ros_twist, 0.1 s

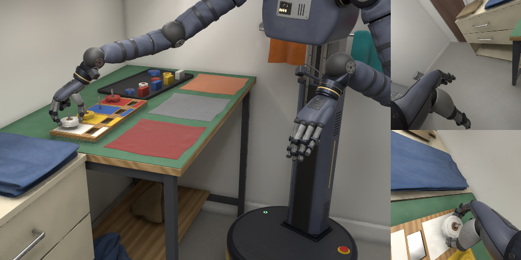R 700 -459 50, 0 1 -100, 91 -40 -1, 50, tips 15 12 124, 24 77 125, 6 77 125, -10 43 56, -22 42 51. L 454 287 114, 0 0 -100, -100 0 0, 96, tips 15 12 123, 21 -106 124, 4 -106 125, -13 -107 122, -28 -104 102. Base. Camera 1400 845 596, -65 -66 -38, -71 70 0

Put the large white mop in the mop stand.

right_twist: {linear: {x: 0.000, y: 0.001, z: -0.036}, angular: {x: -0.03, y: -0.01, z: 0.00}}
right_gripper: {position: 0.035}
right_thumb: {thumb_x: 0.000, thumb_y: 0.000, thumb_z: 0.000}
right_index: {index_x: 0.000, index_y: 0.000, index_z: 0.000}
right_middle: {middle_x: 0.000, middle_y: 0.000, middle_z: 0.000}
right_ring: {ring_x: 0.000, ring_y: 0.000, ring_z: 0.000}
right_little: {little_x: 0.000, little_y: 0.000, little_z: 0.000}
left_twist: {linear: {x: 0.000, y: 0.000, z: 0.000}, angular: {x: 0.00, y: 0.00, z: 0.00}}
left_gripper: {position: 0.096}
left_thumb: {thumb_x: 0.000, thumb_y: 0.000, thumb_z: 0.000}
left_index: {index_x: 0.000, index_y: 0.000, index_z: 0.000}
left_middle: {middle_x: 0.000, middle_y: 0.000, middle_z: 0.000}
left_ring: {ring_x: 0.000, ring_y: 0.000, ring_z: 0.000}
left_little: {little_x: 0.000, little_y: 0.000, little_z: 0.000}
cmd_vel: {linear: {x: 0.000, y: 0.000}, angular: {z: 0.00}}
